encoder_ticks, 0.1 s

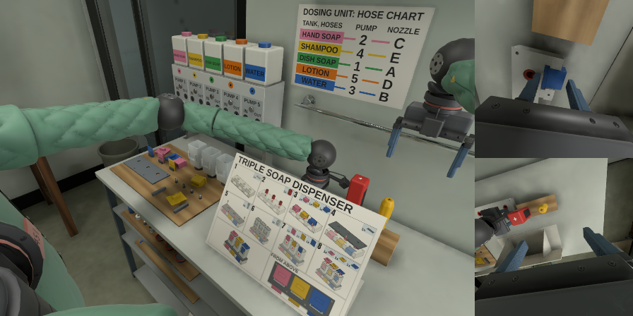R joints 99 57 -87 95 -85 100 -142, 813 -404 350, 0 0 -100, 0 -100 0, 110. L joints 82 8 -95 74 84 -81 -22, 841 -163 50, 0 0 -100, -100 -1 0, 51. Torso joints 614. Base. Camera 163 -458 669, 62 58 -52, 68 -73 0
3177,2696,1056,3125,1086,3184,437,110,2981,2138,962,2893,3001,1124,1792,51,614,0,0,2048

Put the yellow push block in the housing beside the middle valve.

3178,2695,1056,3125,1086,3184,437,110,2996,2141,959,2901,3015,1121,1796,51,613,0,0,2048
